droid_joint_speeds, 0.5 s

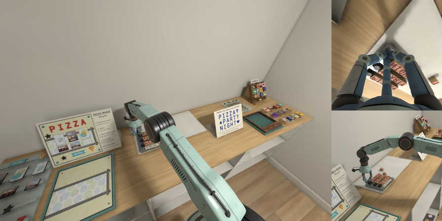R joints -14 65 43 -1 67 92, 669 165 62, 1 1 -100, 21 -98 -1, 1, tips 0 -8 147, 8 4 147, -7 4 147. Torso joints 311. Base. Camera 49 177 736, 73 -30 -62, -38 -93 0

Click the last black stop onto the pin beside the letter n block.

[0.00, 0.00, -0.01, 0.00, 0.00, 0.00, 1.00, 0.000, 0.000, 0.000, 0.000, 0.000, 0.000, 0.000, -0.002, 0.001, 0.000, 0.000, 0.000, 0.000]
